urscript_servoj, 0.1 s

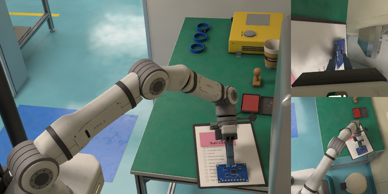R joints -48 70 63 -37 81 52, 559 353 33, 17 -70 -69, 16 -67 72, 22. Torso joints 533. Camera 636 -723 1164, -25 75 -61, 97 24 -9
servoj([-0.8354, 1.2135, 1.0930, -0.6470, 1.4095, 0.9064])
rq_move(204)
set_torso([0.533])

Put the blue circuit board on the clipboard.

servoj([-0.8429, 1.2157, 1.0760, -0.6242, 1.4022, 0.9008])
